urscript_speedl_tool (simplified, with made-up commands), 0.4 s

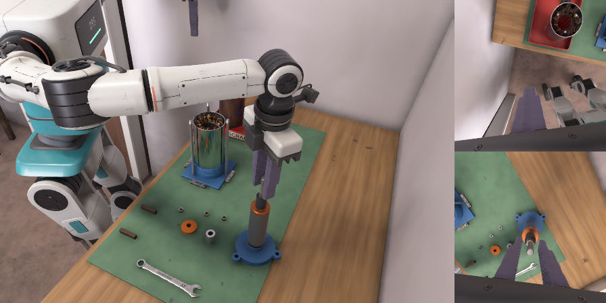R 87 501 474, 0 100 0, 43 0 -90, 32. L -104 435 1139, 0 100 0, -9 0 -100, 0. Base. Camera 737, 2 65 76, 100 -2 0

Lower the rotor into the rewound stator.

right: speedl(in_tool([0.000, 0.000, 0.000, 0.00, 0.00, 0.00]), a=5)
right: rq_move(255)
left: speedl(in_tool([0.000, 0.000, 0.000, 0.00, 0.00, 0.00]), a=5)
left: rq_move(255)
set_base([0.000, 0.000, 0.000])
